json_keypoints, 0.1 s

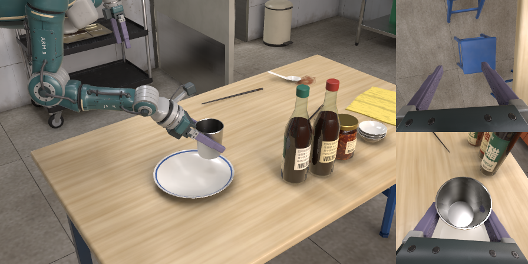R 319 -352 99, 72 -21 -66, -28 -96 0, 66. L 385 308 162, 9 -10 -99, -6 -99 10, 80. Camera -250 -1137 729, 47 71 -53, 82 -57 -3
{"right": {"points": [232.9, -327.3, 178.2, 331.3, -311.1, 98.9, 307.7, -393.3, 98.9]}, "left": {"points": [373.9, 320.6, 281.3, 382.0, 258.6, 167.4, 388.2, 357.9, 157.6]}}

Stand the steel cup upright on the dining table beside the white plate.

{"right": {"points": [218.9, -369.6, 175.1, 316.5, -372.1, 95.7, 285.6, -441.2, 96.0]}, "left": {"points": [374.0, 320.4, 281.3, 382.1, 258.4, 167.3, 388.4, 357.7, 157.6]}}
